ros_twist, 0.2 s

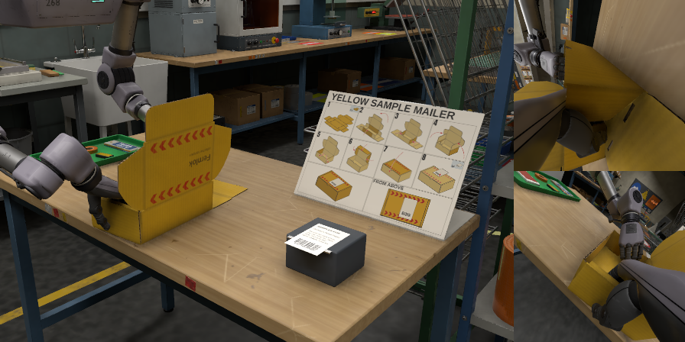R 316 -127 825, -1 0 -100, -13 99 0, 7, tips 15 40 121, 22 62 124, 5 62 124, -12 62 120, -31 62 110. L 344 99 820, 68 12 -72, -15 99 2, 0, tips 16 -42 122, 21 -55 124, 5 -52 124, -11 -51 122, -29 -52 109. Base. Camera 1269 -757 1342, -60 73 -33, 77 64 0

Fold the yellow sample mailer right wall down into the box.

right_twist: {linear: {x: 0.000, y: 0.003, z: -0.011}, angular: {x: 0.00, y: 0.00, z: 0.00}}
right_gripper: {position: 0.000}
right_thumb: {thumb_x: 0.003, thumb_y: 0.014, thumb_z: -0.007}
right_index: {index_x: -0.002, index_y: -0.019, index_z: -0.007}
right_middle: {middle_x: 0.000, middle_y: -0.011, middle_z: -0.001}
right_ring: {ring_x: 0.000, ring_y: 0.000, ring_z: 0.000}
right_little: {little_x: 0.002, little_y: -0.008, little_z: 0.000}
left_twist: {linear: {x: 0.000, y: 0.000, z: 0.000}, angular: {x: 0.00, y: 0.00, z: 0.00}}
left_gripper: {position: 0.000}
left_thumb: {thumb_x: 0.000, thumb_y: 0.000, thumb_z: 0.000}
left_index: {index_x: 0.000, index_y: 0.000, index_z: 0.000}
left_middle: {middle_x: 0.000, middle_y: 0.000, middle_z: 0.000}
left_ring: {ring_x: 0.000, ring_y: 0.000, ring_z: 0.000}
left_little: {little_x: 0.000, little_y: 0.000, little_z: 0.000}
cmd_vel: {linear: {x: 0.000, y: 0.000}, angular: {z: 0.00}}
